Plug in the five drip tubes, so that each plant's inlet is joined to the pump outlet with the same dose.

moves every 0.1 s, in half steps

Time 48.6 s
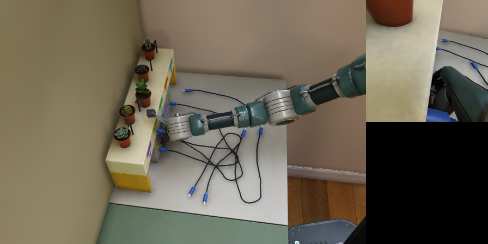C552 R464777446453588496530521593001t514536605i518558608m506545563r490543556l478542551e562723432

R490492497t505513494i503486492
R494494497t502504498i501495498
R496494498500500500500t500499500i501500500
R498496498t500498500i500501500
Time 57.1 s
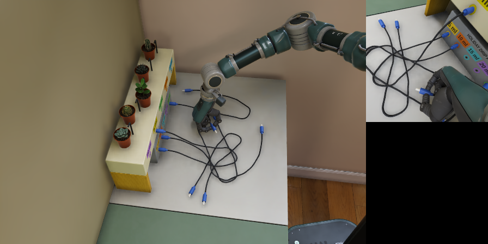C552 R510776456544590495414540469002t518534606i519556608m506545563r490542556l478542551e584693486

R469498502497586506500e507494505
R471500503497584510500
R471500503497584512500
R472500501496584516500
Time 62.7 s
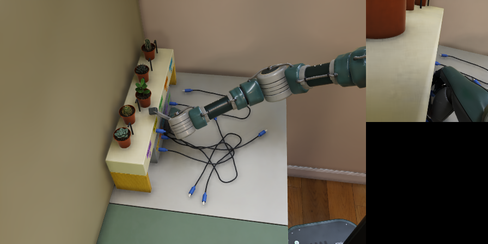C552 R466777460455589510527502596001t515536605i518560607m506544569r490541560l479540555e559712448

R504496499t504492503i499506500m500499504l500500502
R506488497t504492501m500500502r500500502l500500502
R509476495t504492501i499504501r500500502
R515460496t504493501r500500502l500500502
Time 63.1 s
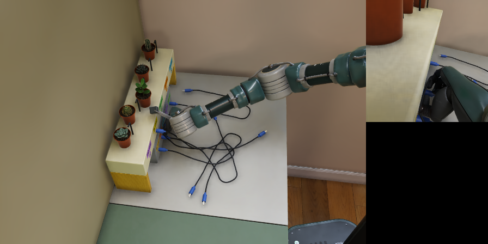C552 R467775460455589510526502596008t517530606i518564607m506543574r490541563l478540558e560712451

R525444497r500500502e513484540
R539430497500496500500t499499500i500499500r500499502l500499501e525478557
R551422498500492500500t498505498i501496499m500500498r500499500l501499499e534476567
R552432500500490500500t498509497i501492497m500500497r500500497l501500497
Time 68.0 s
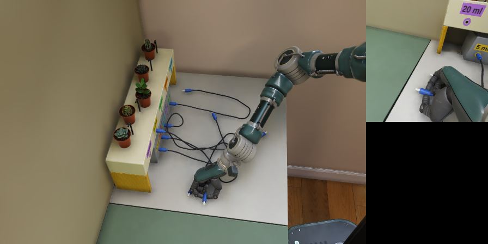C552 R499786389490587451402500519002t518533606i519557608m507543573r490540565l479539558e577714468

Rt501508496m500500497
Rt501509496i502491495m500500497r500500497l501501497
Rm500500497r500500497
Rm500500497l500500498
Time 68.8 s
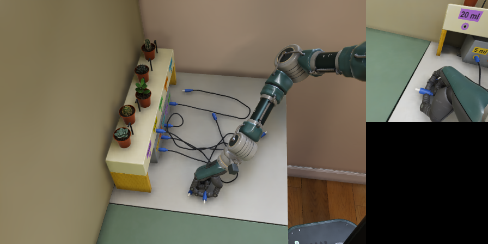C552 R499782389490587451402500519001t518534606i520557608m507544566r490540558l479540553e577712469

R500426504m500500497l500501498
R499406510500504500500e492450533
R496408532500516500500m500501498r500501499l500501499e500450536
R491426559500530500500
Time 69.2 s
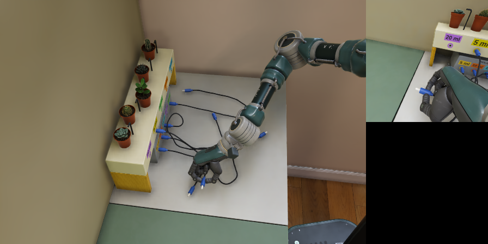C552 R498762394486587452404499527001t518534606i518556608m507544563r490541557l478541551e576703475

R489450577500542498500
R488470585502548498500m500501500r500502499
R485486587502552498500
R485496587502552498500e511494509
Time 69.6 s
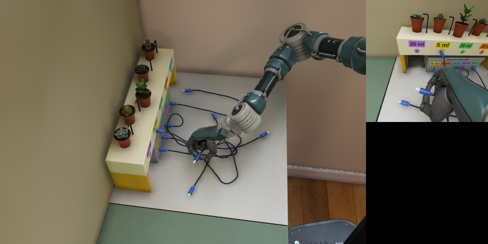C552 R494757413471587460420501560002t518534606i518556608m507545563r490543556l478542551e580700480

R485502587502552498500e505496505
R485504587502552500500e502500500
R486506585502552500500e500504498
R486508585502552498500e497506496
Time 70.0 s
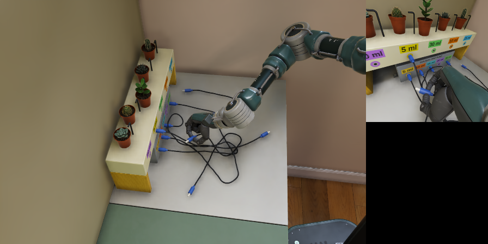C552 R491758431460587473445501583002t518534606i518556608m507545563r490543556l478542551e581700481

R486510585500552498500e493508491
R486512585500552498500e491510489
R486516585500552498500e488514484
R484520585502552498500e482516480
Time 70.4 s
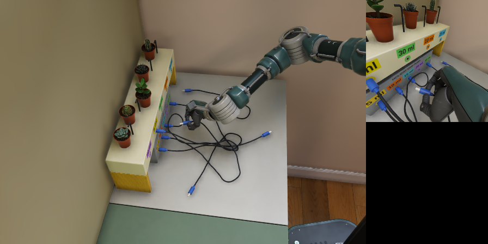C552 R486762453454588491485502599002t518534606i518556608m507545563r490543556l478542551e580702479

R482528582502550498500
R480536582500548498500
R482544568500538498500
R482548548500524500500
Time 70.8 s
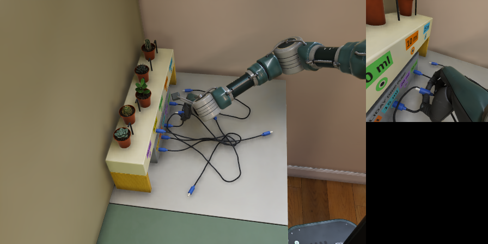C552 R482771470455589505516502599002t518534606i518556608m507545563r490543556l478542551e575707472

R485544526500512500500
R491534511
R496520501
hold
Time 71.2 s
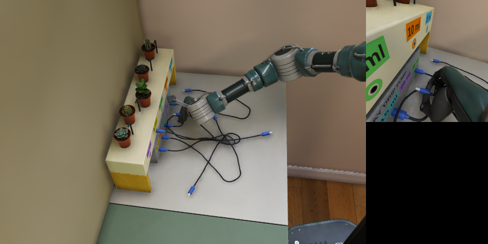C552 R479777472455589507520502598002t518534606i518556608m507545563r490543556l478542551e572710467

hold
hold
hold
hold
R492498499
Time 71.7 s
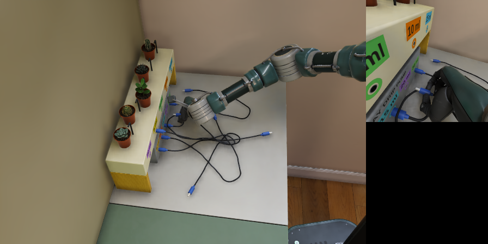C552 R480777472455589507520502598002t518534606i518556608m507545563r490543556l478542551e572710467

R482496500500498498500
R478496499500498496500
R482496502
R484496502
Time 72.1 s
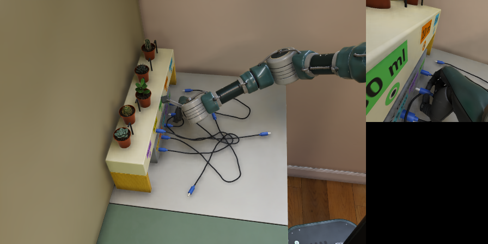C552 R475777473457590507519502598002t518534606i518556608m507545563r490543556l478542551e569710464

R488498503
R490498501
R492496497
R496496498
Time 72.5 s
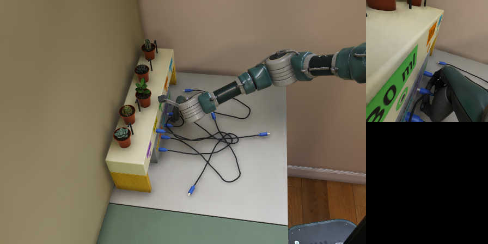C552 R473777473457590507519502598002t518534606i518557608m507545563r490543556l478542551e567710462

hold
hold
R500498498
R500498498t501510495i503489493
R494498497t501516491i503484489
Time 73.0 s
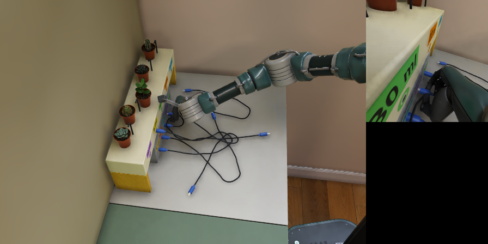C552 R472777473457590507519502598002t518534606i521557609m507545563r490543556l478542551e567710462

R489498495i501483488
R485498490500498502500t503517490
R485498490i501482488e485494488
R483496492
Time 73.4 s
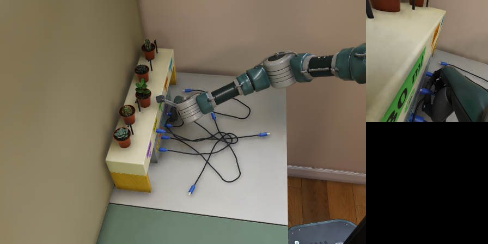C552 R471777473457590507519502598001t514535605i519558609m507545563r490543556l478542551e565709460

R481496492498498502500
R481494490
R479492489
R479492489
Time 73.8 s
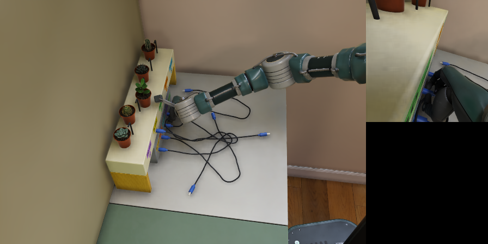C552 R469777474457590506519502598001t514536605i518558609m507545563r490543556l478542551e563709458

hold
hold
hold
R489494491t506514493i504483489m500500501r500500501
R493496493t505506497i502492494m500499505r500499502l501498502
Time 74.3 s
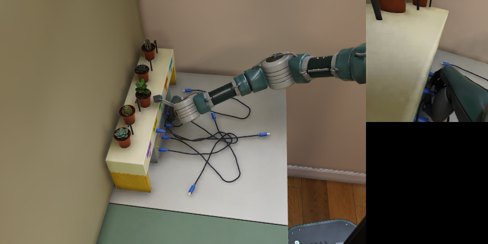C552 R468777474456590506519502598001t514536605i518558609m507545563r490543556l478542551e563709458

R497496494500500500500t504497501i500502498m500499506r500498505l500499504
R497496494t503494503i499506499m500498508r500498508l500498505
R501498494t501492504i499506500m500499507l500499504
R506496497t501493502i499504500m500500502r500499505l500500502
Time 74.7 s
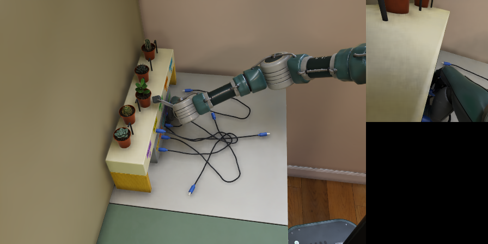C552 R468777473456590506519502598007t516531607i518564608m507543573r490541564l478539556e563709458

R512488499t502495501i500502500m500500502r500500502l501500502
R519476496t502496500i500500501
R529456493t500499500i500499500r500500501l500500502
R538440487500498500500t499502499l500500502
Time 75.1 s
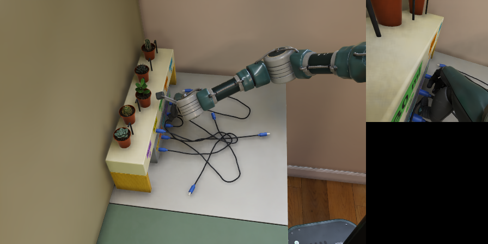C552 R472770472456590506519502598011t518527607i517565608m507543574r490540566l479539558e566708463

R549432466500488500500
R557432443502476500500t500499500i500502500e540472555
R556446424502466500500t500498500e538472549
R551462414500458500500e532478538
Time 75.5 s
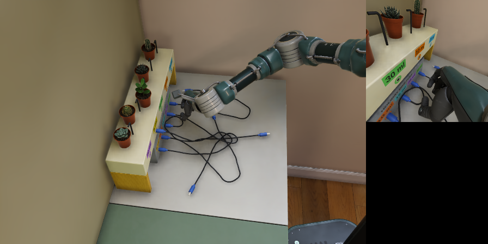C552 R483758459455589499500501600012t517527607i517566608m507543574r490540566l479539560e575702475

R544478407500454500500e527486527
R538490406500450500500e522492519
R532500405500448500500e516494514
R530506405500448500500e511498507
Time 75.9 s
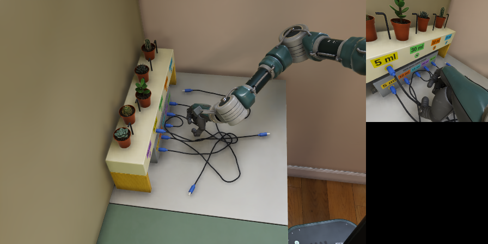C552 R491756439458589483463500593013t517527606i517567608m507543574r490540566l479539560e579700479

R526514406500450502500e508504503
R522522406500450502500e502508498
R515528407500448502500
R511534409500448502500
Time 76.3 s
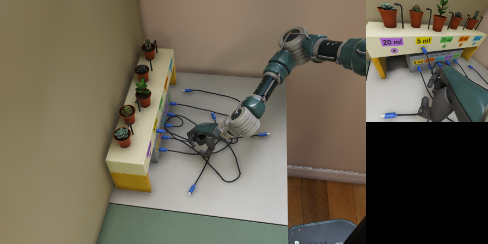C552 R495761418467589469431499573013t517527606i517567608m507543574r490540566l479539560e580702478

R507546412500452500500
R502554418498456500500
R498556433498466502500
R496552453500476502500e487520474
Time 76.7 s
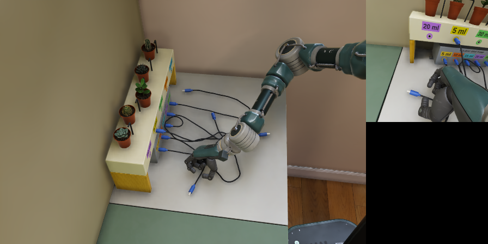C552 R495773402477589461413499550013t517527606i517567608m507543574r490540566l479539560e578709473

R495542473500486500500
R495530489
R500518498
hold
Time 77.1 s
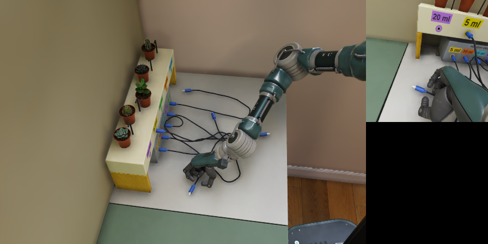C552 R494779400478589460411499546013t517527606i517567608m507543574r490540566l479539560e576711470

R502498498
hold
R499500496
R489508493
R477518487500502500500
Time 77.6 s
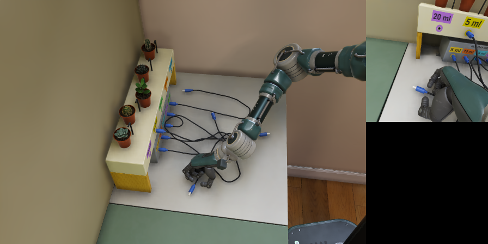C552 R493780399478589460411499546013t517527606i517567608m507543574r490540566l479539560e576712468

R479524489
R487524490t500503500i500497500
R496518498t500505500i500495500
R500512498
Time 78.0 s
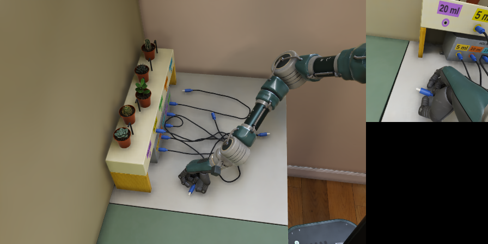C552 R489785398478589460412500547009t517529606i518564608m507543574r490540566l479539560e574715464

Rt500503500i501495500
R502502498i501495500
Rt500502500i501495500
Rt500502500i500495500
